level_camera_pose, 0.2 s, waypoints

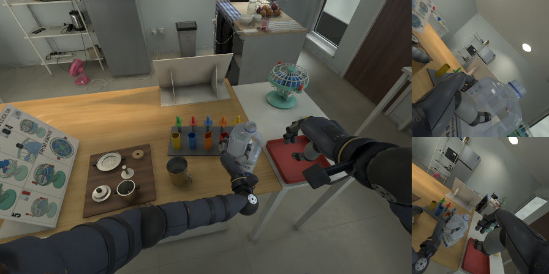R 206 368 299, -8 93 36, -17 -36 92, 20, tips 15 29 124, 24 64 125, 6 65 125, -10 40 66, -21 39 59. L 120 563 482, 44 -5 90, 89 12 -43, 61, tips 13 -7 124, 20 -83 126, 3 -83 126, -12 -81 121, -26 -81 109. Base. Head 10 48. Camera 1620, 0 74 67, 100 0 0
R552592325492593536483464592020t500500500i500500500m500500500r500500500l500500500 L530641371544495590589512457061t500500500i500500500m500500500r500500500l500500500 B500500500 E500500

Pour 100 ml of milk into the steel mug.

R552592324492593536483463592020t500501500r500500499 L530643370544495590589511456046t510446484i500530494m501518496r500505500l500502500
